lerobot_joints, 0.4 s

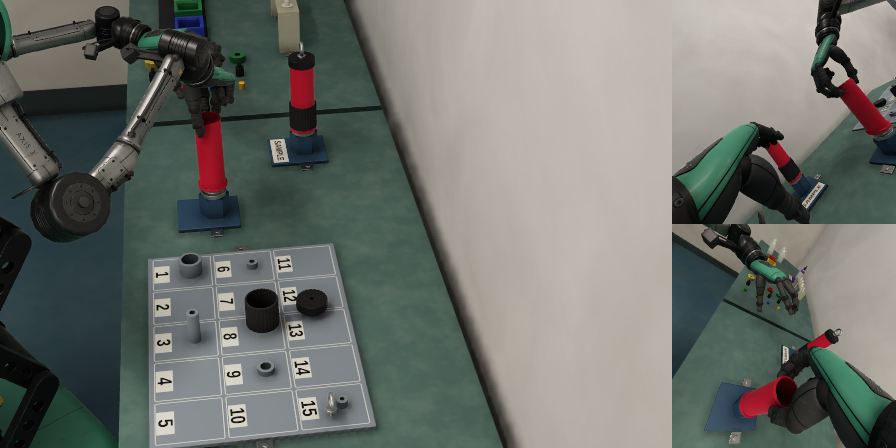R joints 10 35 -7 118 48 -79 -12, 449 -214 193, 2 -1 -100, 81 59 1, 39, tips 15 18 124, 23 71 125, 6 74 125, -10 43 56, -22 41 51. L joints 30 7 -16 63 95 -57 -86, 571 -13 156, 26 -66 -70, -26 65 -71, 96, tips 15 12 123, 21 -106 124, 4 -106 125, -12 -107 122, -28 -104 102. Torso joints 342. Base. Camera -525 -1660 1184, 54 61 -58, 75 -67 0
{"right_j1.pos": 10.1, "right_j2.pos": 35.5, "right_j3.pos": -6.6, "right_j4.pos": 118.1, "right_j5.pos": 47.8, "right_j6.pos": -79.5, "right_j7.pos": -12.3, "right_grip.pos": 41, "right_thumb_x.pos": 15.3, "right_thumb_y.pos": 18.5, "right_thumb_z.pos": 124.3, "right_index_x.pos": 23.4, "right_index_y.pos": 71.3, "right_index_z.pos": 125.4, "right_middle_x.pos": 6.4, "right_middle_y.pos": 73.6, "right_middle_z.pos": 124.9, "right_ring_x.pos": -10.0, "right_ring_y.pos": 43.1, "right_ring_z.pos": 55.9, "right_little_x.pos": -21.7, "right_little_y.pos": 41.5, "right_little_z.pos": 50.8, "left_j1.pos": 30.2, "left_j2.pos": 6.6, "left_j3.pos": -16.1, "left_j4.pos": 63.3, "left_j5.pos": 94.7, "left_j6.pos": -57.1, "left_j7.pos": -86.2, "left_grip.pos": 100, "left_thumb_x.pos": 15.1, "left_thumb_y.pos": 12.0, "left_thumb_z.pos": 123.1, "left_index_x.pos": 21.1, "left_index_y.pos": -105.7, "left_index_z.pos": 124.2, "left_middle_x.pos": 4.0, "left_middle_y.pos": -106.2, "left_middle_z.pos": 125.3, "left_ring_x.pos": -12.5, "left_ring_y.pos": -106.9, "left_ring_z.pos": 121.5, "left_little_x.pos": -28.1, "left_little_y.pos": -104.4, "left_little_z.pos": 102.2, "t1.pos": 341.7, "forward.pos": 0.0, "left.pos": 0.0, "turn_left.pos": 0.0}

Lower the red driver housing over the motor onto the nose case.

{"right_j1.pos": 10.0, "right_j2.pos": 35.5, "right_j3.pos": -6.6, "right_j4.pos": 117.9, "right_j5.pos": 47.7, "right_j6.pos": -79.3, "right_j7.pos": -12.4, "right_grip.pos": 25, "right_thumb_x.pos": 16.2, "right_thumb_y.pos": 38.3, "right_thumb_z.pos": 120.2, "right_index_x.pos": 21.9, "right_index_y.pos": 62.2, "right_index_z.pos": 123.5, "right_middle_x.pos": 6.3, "right_middle_y.pos": 61.9, "right_middle_z.pos": 122.0, "right_ring_x.pos": -10.1, "right_ring_y.pos": 43.4, "right_ring_z.pos": 55.7, "right_little_x.pos": -21.4, "right_little_y.pos": 41.5, "right_little_z.pos": 50.8, "left_j1.pos": 30.2, "left_j2.pos": 6.6, "left_j3.pos": -16.1, "left_j4.pos": 63.4, "left_j5.pos": 94.7, "left_j6.pos": -57.1, "left_j7.pos": -86.2, "left_grip.pos": 100, "left_thumb_x.pos": 15.1, "left_thumb_y.pos": 12.0, "left_thumb_z.pos": 123.1, "left_index_x.pos": 21.1, "left_index_y.pos": -105.7, "left_index_z.pos": 124.2, "left_middle_x.pos": 4.0, "left_middle_y.pos": -106.2, "left_middle_z.pos": 125.3, "left_ring_x.pos": -12.5, "left_ring_y.pos": -106.9, "left_ring_z.pos": 121.5, "left_little_x.pos": -28.1, "left_little_y.pos": -104.4, "left_little_z.pos": 102.2, "t1.pos": 341.7, "forward.pos": 0.0, "left.pos": -0.1, "turn_left.pos": 0.0}
